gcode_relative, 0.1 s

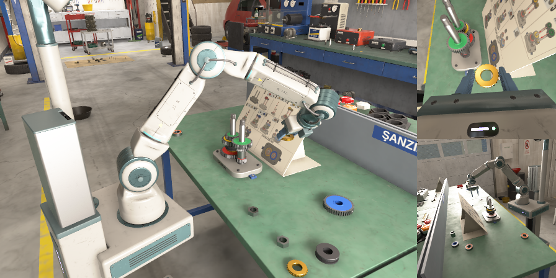R 549 -178 193, 21 67 -71, 96 -30 1, 50. Base. Camera -276 -767 644, 56 70 -43, 77 -63 -2

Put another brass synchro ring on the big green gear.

G91 G1 X-12.3 Y18.2 Z10.0 A0.0 B0.0 C0.0 S39.1
